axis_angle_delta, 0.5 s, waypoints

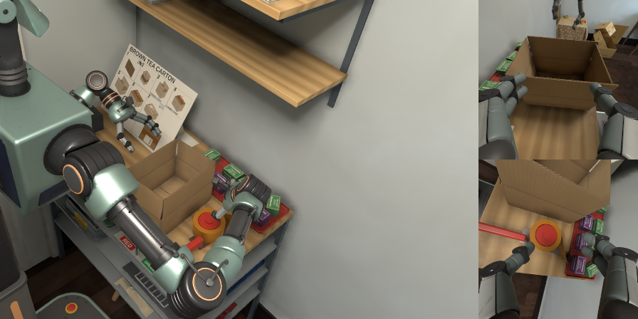R 450 -316 201, 26 54 -80, 88 21 43, 74, tips 0 -46 146, 12 45 146, -12 45 147. L 444 25 224, 8 -86 -50, -100 -9 0, 99, tips 0 59 146, 12 -58 147, -12 -58 147. Base. Camera -304 -795 1178, 64 38 -67, 62 -76 16

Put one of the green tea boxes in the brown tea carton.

right position: 3.5 -0.1 2.1; rotation: 0.23 0.22 -0.95 32.9; gripper: 8.8; thumb: 0.0 -0.7 0.0; index: 0.0 0.7 0.0; middle: 0.0 0.7 0.0
left position: 0.0 0.0 0.0; gripper: 10.0; thumb: 0.0 0.1 0.0; index: 0.0 0.0 0.0; middle: 0.0 0.0 0.0
base: 0.0 0.0 0.0
